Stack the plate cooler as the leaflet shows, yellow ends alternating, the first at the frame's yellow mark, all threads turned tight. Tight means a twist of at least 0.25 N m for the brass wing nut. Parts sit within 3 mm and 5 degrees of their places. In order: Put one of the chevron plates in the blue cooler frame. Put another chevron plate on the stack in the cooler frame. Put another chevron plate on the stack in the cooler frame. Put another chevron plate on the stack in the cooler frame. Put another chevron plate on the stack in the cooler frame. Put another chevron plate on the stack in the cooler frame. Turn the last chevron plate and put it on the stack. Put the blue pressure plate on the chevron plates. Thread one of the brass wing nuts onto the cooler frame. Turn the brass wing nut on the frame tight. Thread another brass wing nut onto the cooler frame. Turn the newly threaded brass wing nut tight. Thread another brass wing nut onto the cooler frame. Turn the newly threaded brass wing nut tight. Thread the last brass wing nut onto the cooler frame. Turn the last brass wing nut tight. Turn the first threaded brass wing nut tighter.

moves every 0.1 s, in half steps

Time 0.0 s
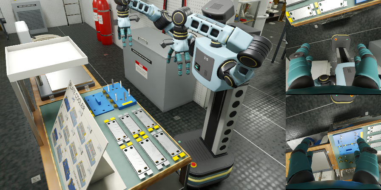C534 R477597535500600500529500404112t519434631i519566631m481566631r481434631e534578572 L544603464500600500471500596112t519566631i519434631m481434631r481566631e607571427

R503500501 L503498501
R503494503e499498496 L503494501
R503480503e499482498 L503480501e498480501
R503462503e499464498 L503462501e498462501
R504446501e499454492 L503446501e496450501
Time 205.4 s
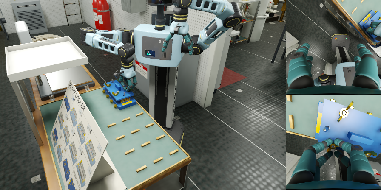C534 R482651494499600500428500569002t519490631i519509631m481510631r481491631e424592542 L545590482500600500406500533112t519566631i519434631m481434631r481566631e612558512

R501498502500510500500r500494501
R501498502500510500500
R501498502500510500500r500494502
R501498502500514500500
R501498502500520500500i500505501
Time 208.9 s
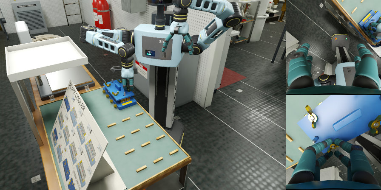C534 R482651494499600500500500600003t519490631i519510631m481510631r481491631e424590543 L545590482500600500406500533112t519566631i519434631m481434631r481566631e612558512

R498500501500526500500
R498500501500526500500
R498500501500526500500
R498500501500526500500
R498500501500526500500
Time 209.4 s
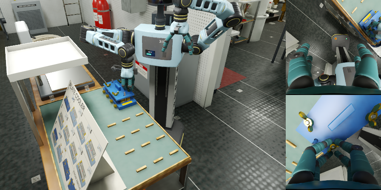C534 R482651494499600500520500598003t519490631i519510631m481510631r481491631e424589543 L545590482500600500406500533112t519566631i519434631m481434631r481566631e612558512

R498500501500526500500
R498498501500526500500
R498498501500526500500r500488503
R498500501500526500500e503490501
R498500501500526500500
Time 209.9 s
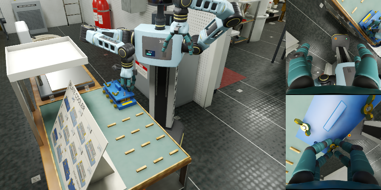C534 R482651494500600500537500593003t519490631i519510631m481510631r481491631e425589543 L545590482500600500406500533112t519566631i519434631m481434631r481566631e612558512

R498500501498526501500
R498500501498526501500
R499500503500498500500r500487503
hold
Rr500486503
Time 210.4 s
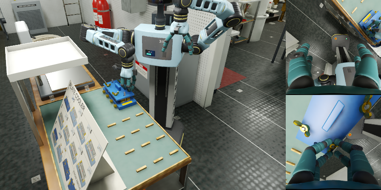C534 R482651494499600500538500592002t519490631i519509631m481510631r481491631e425588543 L545590482500600500406500533112t519566631i519434631m481434631r481566631e612558512

Ri500508502
R498500501
R498500501500502500500i500509502
R498496501500480500500i500509503
R498490501500454500500
R499478503500446500500
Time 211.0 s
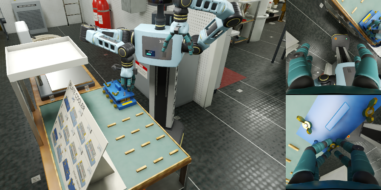C534 R482650494499600500524500597008t519490631i519515633m481510631r481483633e425588543 L545590482500600500406500533112t519566631i519434631m481434631r481566631e612558512

R499468503500450500500r500492502
R494458502500448500500i500496499r500503500
R489456499500438500500i500493498r500510498
R482460497500418500500r500511498
R476470497500400500500r500508498
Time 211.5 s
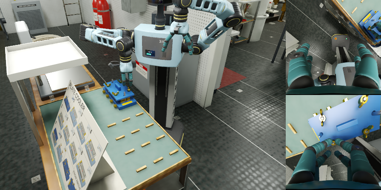C534 R480641493500600500476500597004t519490631i519511632m481510631r481488632e424588544 L545590482500600500406500533112t519566631i519434631m481434631r481566631e612558512

R471478495500386500500e489508510
R467484494500382500500e487510511
R467488494500380500500e487512511
R465492495500380500500e486516509
R467496494500380500500e488516508
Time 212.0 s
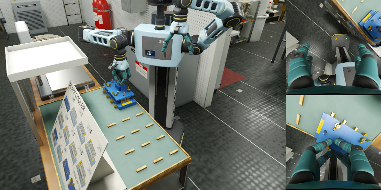C534 R474639492500600500414500551003t519490631i519510631m481510631r481490631e421590547 L545590482500600500406500533112t519566631i519434631m481434631r481566631e612558512

R464498493500384500500
R461500492500398500500
R460502492500418500500
R462504493500450500500
R471504495498476501500
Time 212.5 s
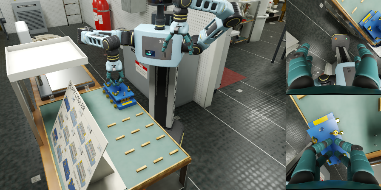C534 R465639489500600500402500482003t519490631i519510631m481510631r481490631e418593549 L545590482500600500406500533112t519566631i519434631m481434631r481566631e612558512

R482502497
hold
hold
hold
R501504502500536500500
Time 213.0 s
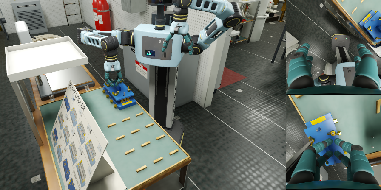C534 R463639489500600500402500481003t519490631i519510631m481510631r481490631e417594550 L545590482500600500406500533112t519566631i519434631m481434631r481566631e612558512

R502508499500566500500
R504516486500564500500
R508522472
R507530468
R506532473
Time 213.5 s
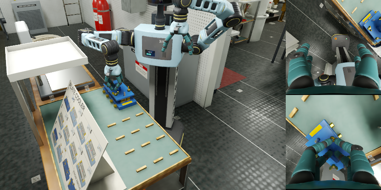C534 R464643485500600500401500513003t519490631i519510631m481510631r481490631e419595547 L545590482500600500406500533112t519566631i519434631m481434631r481566631e612558512

R504534486
R503534495
R501528502
R501520502500500500500
R501510502e500500500
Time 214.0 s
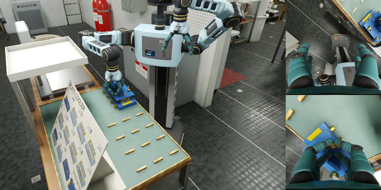C534 R465650483500600500401500513003t519490631i519510631m481510631r481490631e420598545 L545590482500600500406500533112t519566631i519434631m481434631r481566631e612558512

R501504502e502494499
hold
hold
hold
R501500502500532500500
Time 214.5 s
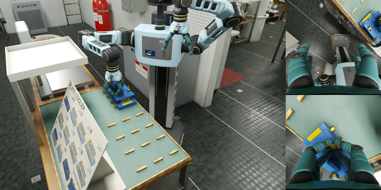C534 R465650483500600500401500514003t519490631i519510631m481510631r481490631e420597545 L545590482500600500406500533112t519566631i519434631m481434631r481566631e612558512

R501500502500564500500
R501500502500600500500
R501498502498622501500
R501498502498634501500
R501498502500640500500e504488499
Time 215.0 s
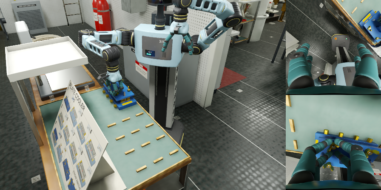C534 R465650483500600500441500580003t519490631i519510631m481510631r481491631e420596545 L545590482500600500406500533112t519566631i519434631m481434631r481566631e612558512

R501498502500640500500
R501498502500642500500
R501498502500640500500i500499499
R501500502500640500500r500499500
R501500502500640500500e506486498
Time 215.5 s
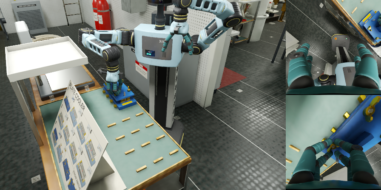C534 R465650483500600500530500595003t519490631i519509631m481510631r481491631e420594546 L545590482500600500406500533112t519566631i519434631m481434631r481566631e612558512

R501500502500642500500
R499498503500642500500
R498498501500638500500
R499500503500616500500i500501500
R501500502500592500500r500498501
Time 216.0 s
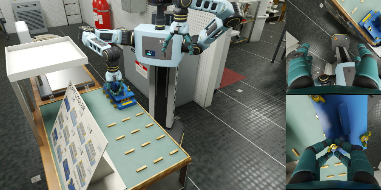C534 R465650483500600500598500518003t519490631i519509630m481510631r481491631e421591546 L545590482500600500406500533112t519566631i519434631m481434631r481566631e612558512

R501498502500564500500i500501501
R501498502500544500500r500497501
R499500503500530500500
R501500502500526500500
R501500502500524500500
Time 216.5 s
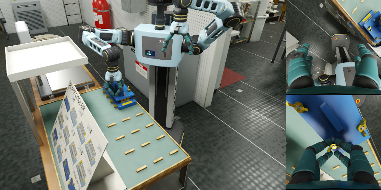C534 R465650483500600500599500487003t519490631i519509631m481510631r481490631e421591546 L545590482500600500406500533112t519566631i519434631m481434631r481566631e612558512

R501500502500524500500e504492499
R499500503500522500500
R499500503500522500500
R501500502500524500500
R501500502500524500500
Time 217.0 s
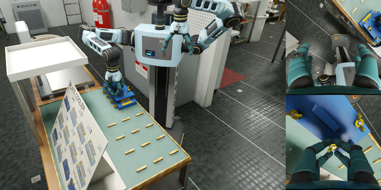C534 R465650483500600500596500471001t519490631i519508631m481510631r481491630e422589546 L545590482500600500406500533112t519566631i519434631m481434631r481566631e612558512

R499500503500526500500
R501500502500496500500i500504501
Rr500496502
R501500502500496500500i500505501r500495502
hold
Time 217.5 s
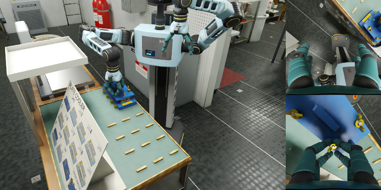C534 R465650483500600500597501474001t519490631i519508630m481510631r481492631e422590546 L545590482500600500406500533112t519566631i519434631m481434631r481566631e612558512

Ri500505502
R501498502500490500500t500491500i500514501m500508500r500485501
R501492502500450500500t500482500i500528500m500518500r500472500
R499478504500422500500t500483500i500531500m500517500r500469500
R493456511500434500500i500529499r500471499
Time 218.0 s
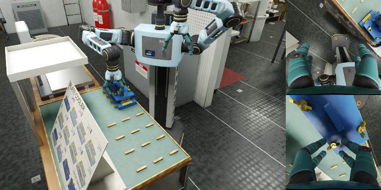C534 R465648483499600500600501502041t519474631i519531631m481525631r481468631e421590546 L545590482500600500406500533112t519566631i519434631m481434631r481566631e612558512

R479440526i500508500r500494500
R449436557i500495500r500506500
R421444587500498500500i500490501r500510501
R401460608
R392474619
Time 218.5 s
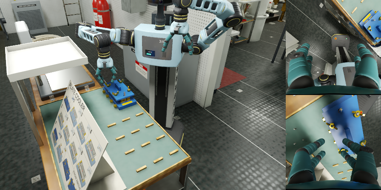C534 R451637498500600499599500512041t519472631i519529631m481528631r481471631e413589561 L545590482500600500406500533112t519566631i519434631m481434631r481566631e612558512

R391488624
R394496625r500501500
R395502625
R395506625
R395510625
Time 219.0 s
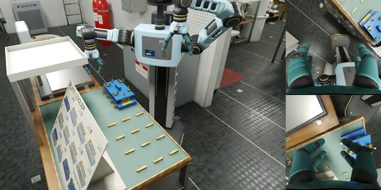C534 R428637524500600498599500512040t519472631i519528631m481528631r481472631e405600592 L545590482500600500406500533112t519566631i519434631m481434631r481566631e612558512

R394514627
R395514625e533576620
R399516621
R409516608e540552584
R426514589e536526566
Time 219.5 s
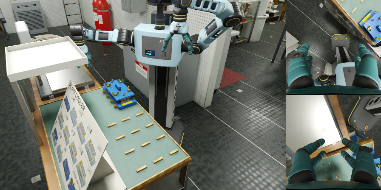C534 R408639547500600498599500512040t519472631i519528631m481528631r481472631e411616617 L545590482500600500406500533112t519566631i519434631m481434631r481566631e612558511

R455506557e524508541
R480502530e511498522
hold
hold
hold
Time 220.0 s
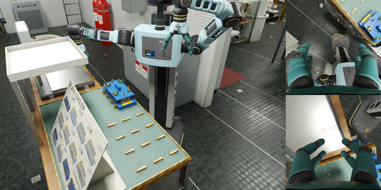C534 R402641554500600500599500512040t519472631i519528631m481528631r481472631e415616623 L545590482500600500406500533112t519566631i519434631m481434631r481566631e612558512

hold
hold
hold
hold
hold
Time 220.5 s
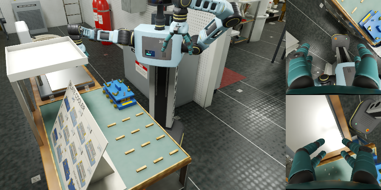C534 R402641554500600500599500512040t519472631i519528631m481528631r481472631e415616623 L545590482500600500406500533112t519566631i519434631m481434631r481566631e612558512

hold
hold
hold
hold
hold
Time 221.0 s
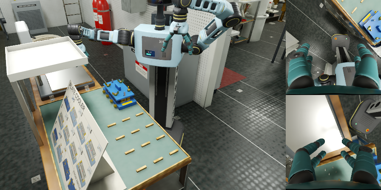C534 R402641554500600500599500512040t519472631i519528631m481528631r481472631e415616623 L545590482500600500406500533112t519566631i519434631m481434631r481566631e612558512

done
